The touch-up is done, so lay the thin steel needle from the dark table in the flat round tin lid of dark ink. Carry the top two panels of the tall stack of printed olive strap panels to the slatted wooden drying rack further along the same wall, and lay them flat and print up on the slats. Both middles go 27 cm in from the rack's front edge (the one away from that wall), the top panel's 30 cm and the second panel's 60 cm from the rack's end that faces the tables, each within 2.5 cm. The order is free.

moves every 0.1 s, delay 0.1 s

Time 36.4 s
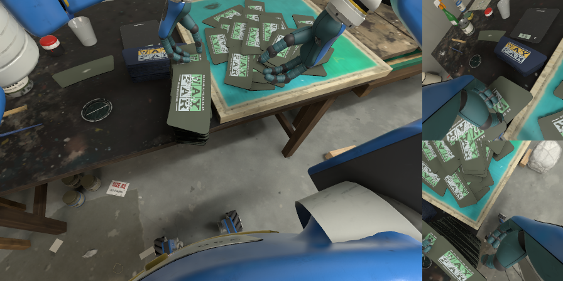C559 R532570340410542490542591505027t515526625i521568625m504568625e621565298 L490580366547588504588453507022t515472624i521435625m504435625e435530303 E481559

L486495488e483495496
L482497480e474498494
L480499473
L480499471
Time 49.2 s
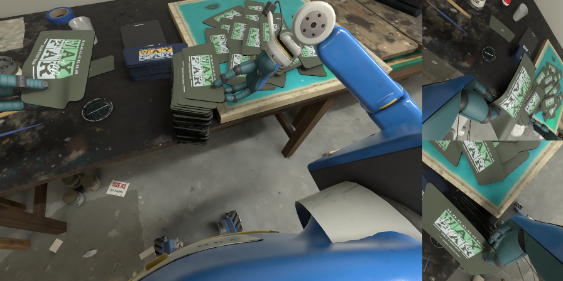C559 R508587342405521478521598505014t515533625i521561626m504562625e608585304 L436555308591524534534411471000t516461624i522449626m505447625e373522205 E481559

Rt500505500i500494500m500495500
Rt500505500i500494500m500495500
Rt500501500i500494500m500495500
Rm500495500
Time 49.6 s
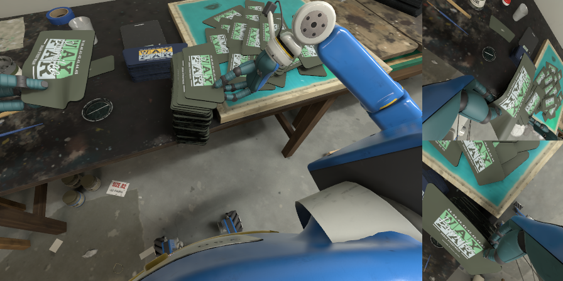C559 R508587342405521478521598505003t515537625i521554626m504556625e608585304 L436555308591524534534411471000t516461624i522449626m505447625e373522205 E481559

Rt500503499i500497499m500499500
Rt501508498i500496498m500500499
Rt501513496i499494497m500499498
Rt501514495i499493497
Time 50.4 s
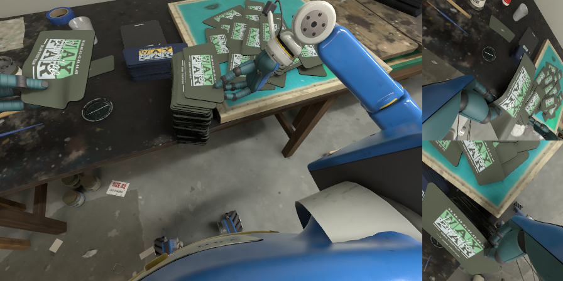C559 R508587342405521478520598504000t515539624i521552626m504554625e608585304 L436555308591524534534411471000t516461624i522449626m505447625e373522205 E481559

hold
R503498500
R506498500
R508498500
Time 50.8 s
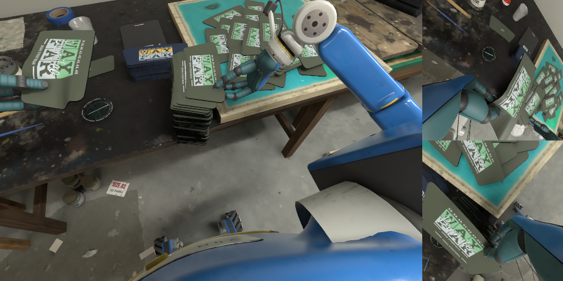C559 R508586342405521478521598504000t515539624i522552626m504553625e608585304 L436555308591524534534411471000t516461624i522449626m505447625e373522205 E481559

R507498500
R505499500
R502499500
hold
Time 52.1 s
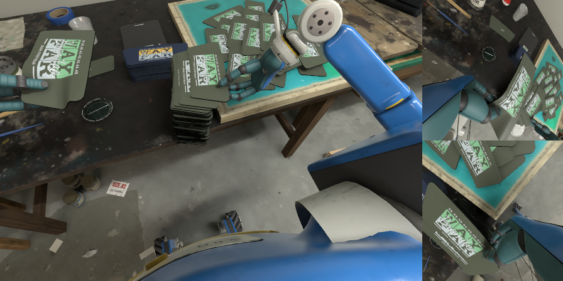C559 R511586342405521478521598505011t515533625i522558626m504560625e610585303 L436555308591524534534411471000t516461624i522449626m505447625e373522205 E481559

Rm500502501
hold
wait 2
R496500498
R493501498
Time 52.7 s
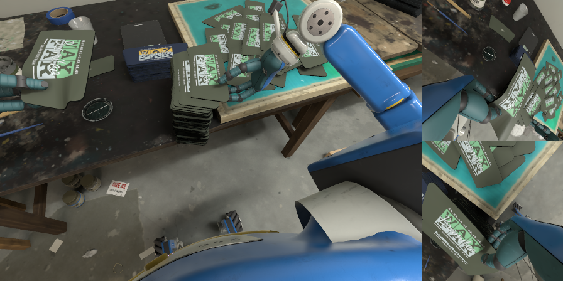C559 R511586342405521478521598505024t515527625i521567626m504566626e610585303 L436555308591524534534411471000t516461624i522449626m505447625e373522205 E481559

hold
R498499499
hold
hold
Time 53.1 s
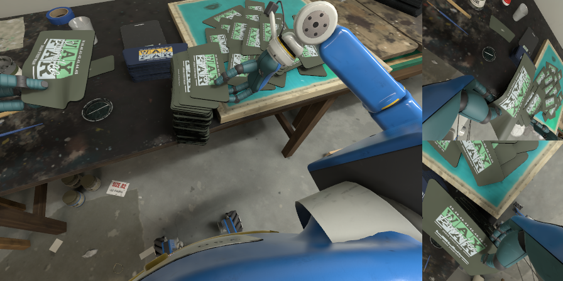C559 R509587342405521478521598504024t515527625i521567626m504566626e609585303 L436555308591524534534411471000t516461624i522449626m505447625e373522205 E481559

Rt500506500i500494500m500494500 Lt501487495i499509497
hold
Rt500506500i500494500m500494500
Rt500505500i500493500m500494500
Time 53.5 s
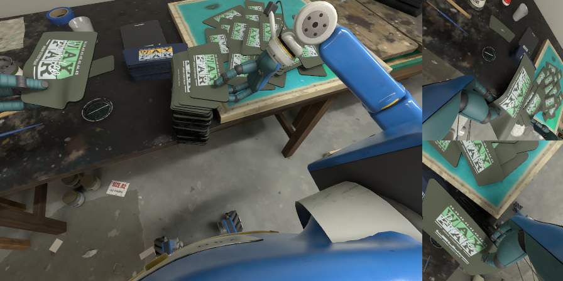C559 R508587342405521478521598505017t515531625i521563626m504562626e609585304 L436555308591524534534411471000t516461624i522448626m505447625e373522205 E481559

Rt500505500i500494500m500494500
Rt500505500i500493500m500494500
Rt500505500i500493500m500494500
Rt500502499i500498499m500499499
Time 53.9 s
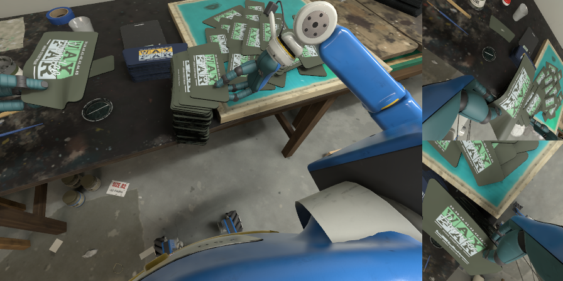C559 R508587342405521478521598505004t515536625i521556626m504555626e609585304 L436555308591524534534411471000t516461624i522449626m505447625e373522205 E481559

Rt500505498i499497498m500499499
Rt501510496i499495497m500498498
Rt501513495i499493497m500497498
R501498499m501496498
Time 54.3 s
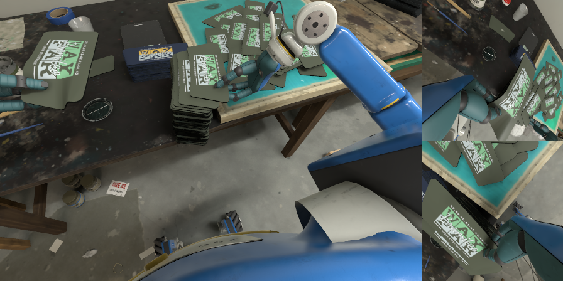C559 R508587342405521478521598504000t515538624i521553625m504554625e609585304 L436555308591524534534411471000t516461624i522449626m505447625e373522205 E481559

Ri500492497
hold
R500498500m500496498
Ri499493497
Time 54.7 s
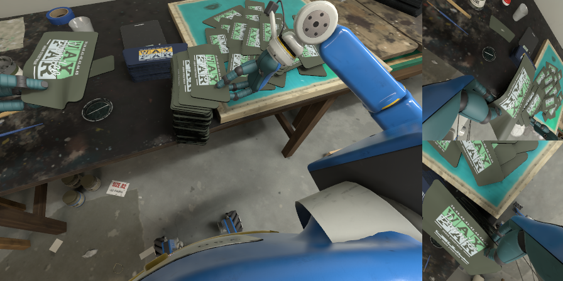C559 R509587342405521478521598505000t515539624i522552625m505553625e609585304 L436555308591524534534411471000t516461624i522449626m505447625e373522205 E481559

hold
hold
R500492498504501501500
R501484498508501502500
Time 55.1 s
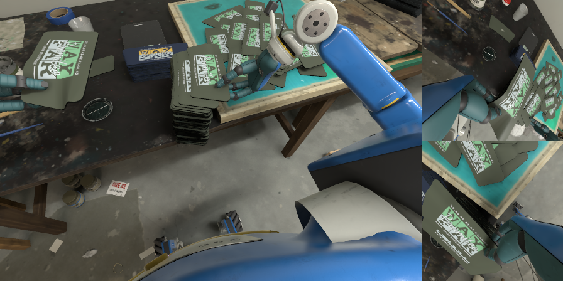C559 R509586342405521478521598504000t515539624i521552625m504553624e609585304 L436555308591524534534411471000t516461624i522449626m505447625e373522205 E481559

R502478498510501502500
R503475499510501502500
R505469500511500502500
R508464500511498503500
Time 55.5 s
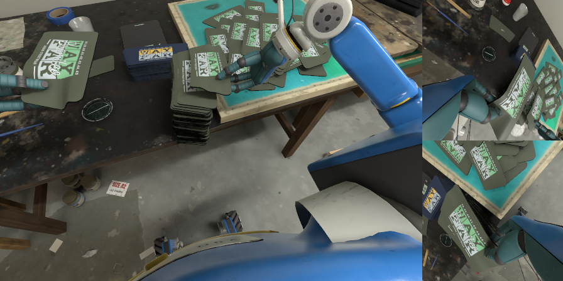C559 R509579342404521483518597517000t515539624i521552625m504553624e611583303 L436555308591524534534411471000t516461624i522449626m505447625e373522205 E481559

R516463499511496502500
R525465498509493501500e508491497
R533469498508490500500e507493495 Lt502487495i498510496
R536475498506488499500e507494495
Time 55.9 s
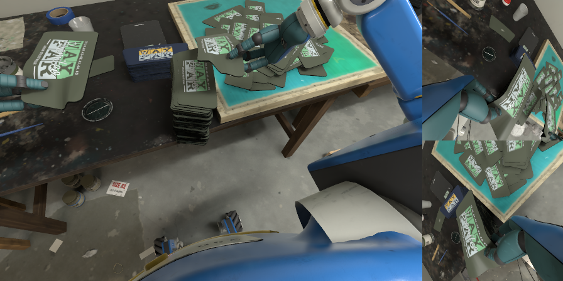C559 R516564342404521481514594532000t515539624i521552625m504553624e614578303 L436555308591524534534411471000t516461624i522449626m505447625e373522205 E481559

R531481498504490499500
R522487498502492499500
R511493498
R504497499501499500500
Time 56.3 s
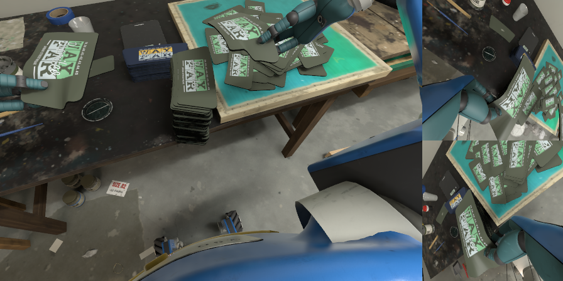C559 R529556341408524469510591540000t515539624i521552625m504553624e616575301 L436555308591524534534411471000t516461624i521449626m505447625e373522205 E481559

hold
hold
E498499
E484495
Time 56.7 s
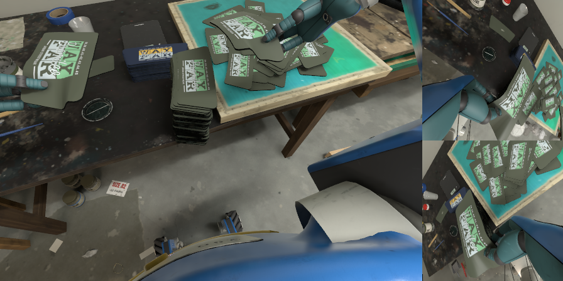C559 R530556341409525468510591541000t515539624i521552625m504553624e616575301 L436555308591524534534411471000t516461624i521449626m505447625e373522205 E481559

E458486
E425474
E394463
E370455
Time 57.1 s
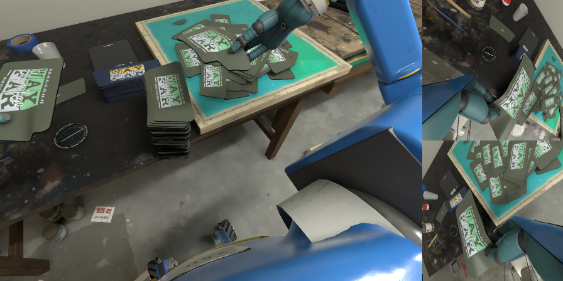C555 R508557343417525450502591542000t515539624i521552625m504553624e601576321 L423556292583524551539411478000t516461624i521449626m505447625e381524179 E469555

E356450
E354449
E364453
E387461
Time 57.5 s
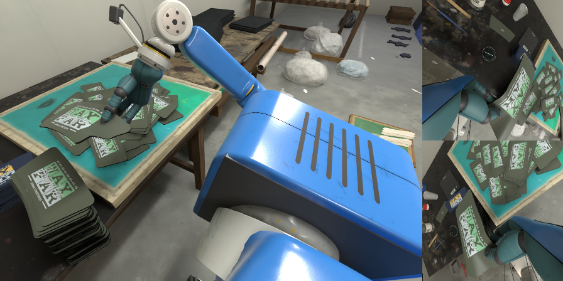C543 R444561323460525412477591536000t515539624i521552625m504553624e533580358 L404560233539524589545411505000t516461624i521449626m505447625e434528116 E435543

E419472
E453484
hold
hold
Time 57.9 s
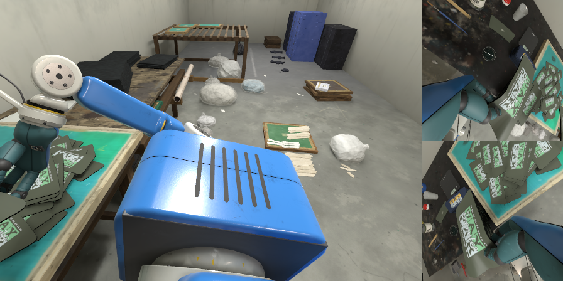C536 R416563296492525403467591526000t515539624i521552625m504553624e488582359 L409562197506524597540411520000t516461624i521449626m505447625e477530098 E415536

hold
hold
Ri499494498m500496498
hold
hold
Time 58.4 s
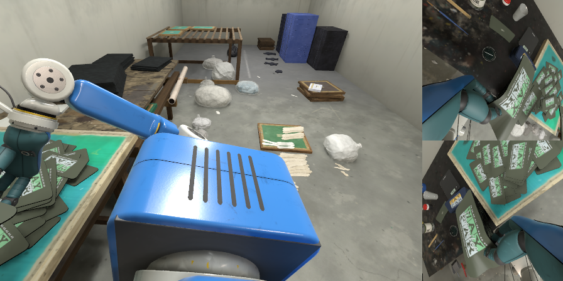C536 R415563295494525403466591525000t515539624i521552625m504552624e486582359 L409562196505524597540411520000t516461624i521449626m505447625e479530098 E414536

B498499500
B495496499
B492494498
R503498501 B489492498
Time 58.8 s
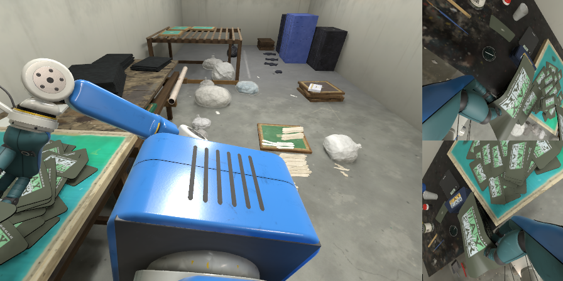C536 R415563295494525403466591525000t516539624i521553625m504552624e486582359 L409563196505524597540411520000t516461624i521449626m505447625e480530098 E414536

B486490497
B484488497
L502498501 B481486496
B477484496
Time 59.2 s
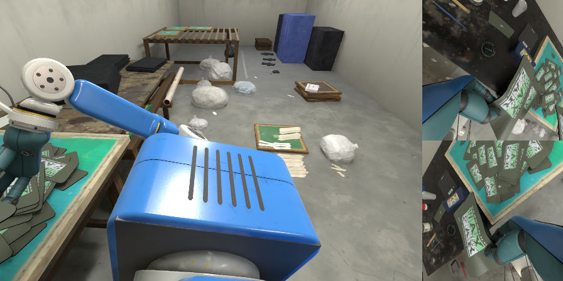C536 R415563295494525403466591525000t516539624i521553625m504552624e486582359 L409563196505524597540411520000t516461624i521449626m505447625e479530098 E414536

B474482495
B472480495
B470477494
B467476494
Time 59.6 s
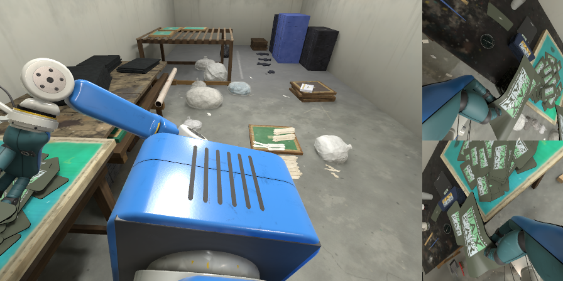C536 R415563295494525403466591525000t516539624i521553625m504552624e486582359 L409562196505524597540411520000t516461624i521449626m505447625e479530098 E414536

B464474493
B462473492
B460471492
Lt501487495m500502499 B458470492
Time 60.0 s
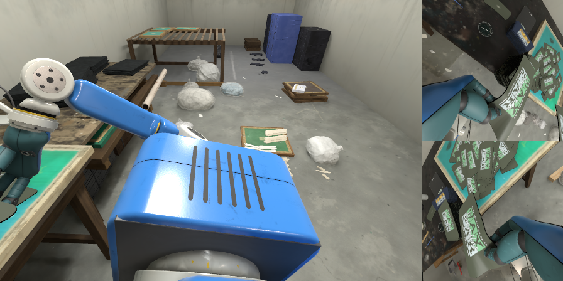C536 R415563295494525403466591525000t516539624i521553625m504552624e486582359 L409563196505524597540411520000t516461624i521449626m505447625e479530098 E414536

B455468492
B452466491
B450464490
B449463490
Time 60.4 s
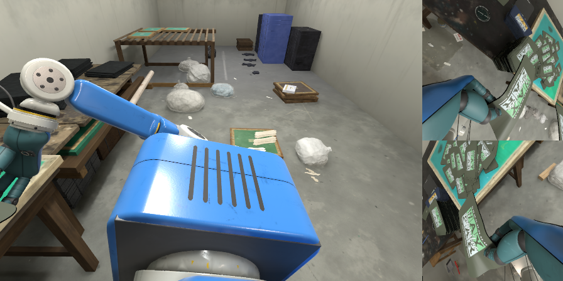C536 R415563295494525403466591525000t516539624i521553625m504552624e486582359 L409563196505524597540411520000t515461624i521449626m504447625e480530098 E414536

B448463490
B446462490
B444460489
B443459489
